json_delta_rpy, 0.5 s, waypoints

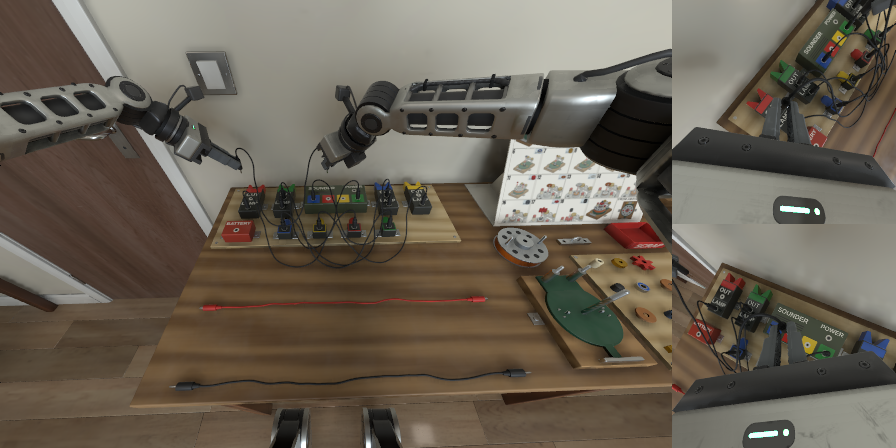R 599 15 170, 50 40 -77, 63 -78 0, 10. L 613 254 163, 29 -57 -77, -89 -45 0, 10. Base. Head 0 47. Camera 120 0 466, 68 0 -73, 0 -100 0

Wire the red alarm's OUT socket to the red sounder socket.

{"right": {"position": {"x": -0.1, "y": -1.2, "z": -41.5}, "rotation": {"roll": -0.1, "pitch": 0.0, "yaw": 0.0}, "grip": 0.00}, "left": {"position": {"x": -0.2, "y": -0.2, "z": -41.2}, "rotation": {"roll": -0.5, "pitch": 0.0, "yaw": 0.0}, "grip": 0.00}, "base": {"forward": 0.1, "left": 0.0, "turn_left": 0.0}}
